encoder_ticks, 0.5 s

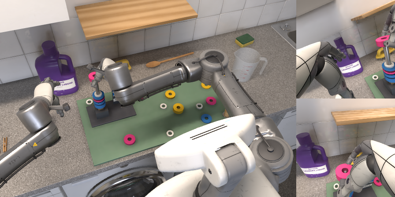R joints 83 30 -74 108 35 -90 140, 695 83 260, 36 47 -81, 82 -57 4, 25, tips 15 22 122, 17 78 124, 7 48 68, -11 46 60. L joints 51 77 -53 129 33 -52 82, 652 236 246, 32 -28 -91, -94 5 -34, 104, tips 9 10 133, 25 -112 135, 6 -113 135, -11 -113 131. Torso joints 792. Camera -78 221 1054, 57 -28 -77, -41 -91 3
2993,2391,1210,3278,2447,1019,3645,25,15,22,122,17,78,124,7,48,68,-11,46,60,2629,2919,1444,3519,2428,1458,2979,104,9,10,133,25,-112,135,6,-113,135,-11,-113,131,792

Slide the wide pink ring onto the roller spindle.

2925,2373,1139,3257,2349,1067,3691,25,15,21,122,17,78,124,7,48,68,-11,46,61,2630,2921,1445,3520,2430,1457,2979,104,9,10,133,25,-112,135,6,-113,135,-11,-113,131,791
